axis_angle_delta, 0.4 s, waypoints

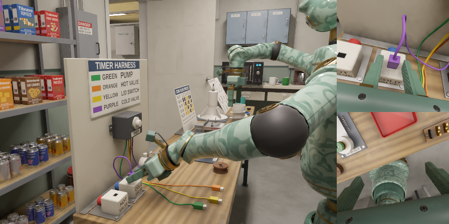R 453 -142 1009, 0 0 -100, 0 -100 0, 110. L 585 435 847, 82 15 -55, 18 -98 -1, 34. Camera 127 991 1192, 51 -84 -20, -86 -52 0

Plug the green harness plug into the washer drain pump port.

right position: 0.0 0.0 0.0; rotation: 0.08 0.12 0.99 0.1
left position: -7.0 -1.4 2.1; rotation: -0.21 0.98 0.06 24.3
